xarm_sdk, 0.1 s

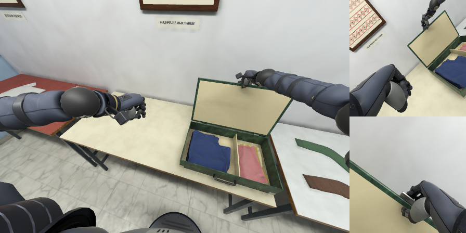R 840 -289 442, 42 -3 -91, 90 -6 43, 19, tips 16 31 123, 21 64 125, 4 66 125, -13 64 122, -28 67 110. L 442 200 478, 24 -9 -97, -90 34 -26, 0, tips 21 -44 81, 17 -47 124, 6 -43 74, -10 -40 66, -22 -39 59. Base. Head 10 45. Camera 131 14 811, 70 12 -71, 17 -99 0
right.set_servo_cartesian([839.9, -288.8, 441.9, 154.8, 0.0, 86.0])
right.set_gripper_position(165)
right.move_thumb(15.7, 31.3, 123.1)
right.move_index(20.7, 63.9, 124.6)
right.move_middle(3.9, 65.9, 124.6)
right.move_ring(-12.6, 64.4, 121.9)
right.move_little(-27.5, 67.2, 109.6)
left.set_servo_cartesian([442.5, 200.1, 477.6, -165.1, 0.1, -110.6])
left.set_gripper_position(0)
left.move_thumb(21.3, -44.0, 80.6)
left.move_index(17.4, -46.5, 124.1)
left.move_middle(5.9, -43.3, 74.5)
left.move_ring(-10.2, -40.3, 66.2)
left.move_little(-21.9, -38.6, 59.3)
base.move(0.0, 0.0, 0.0)
head.move(9.9, 45.0)

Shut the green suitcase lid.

right.set_servo_cartesian([831.9, -288.3, 443.9, 154.6, -0.1, 86.0])
right.set_gripper_position(0)
right.move_thumb(16.6, 47.6, 118.1)
right.move_index(20.7, 55.2, 122.1)
right.move_middle(3.8, 61.7, 123.5)
right.move_ring(-12.6, 62.8, 121.9)
right.move_little(-27.5, 65.2, 108.6)
left.set_servo_cartesian([442.2, 199.9, 477.8, -165.1, 0.1, -110.6])
left.move_thumb(22.0, -44.3, 80.6)
left.move_index(17.4, -47.2, 124.6)
left.move_middle(5.9, -43.3, 74.4)
left.move_ring(-10.3, -40.3, 66.1)
left.move_little(-21.8, -38.7, 59.2)
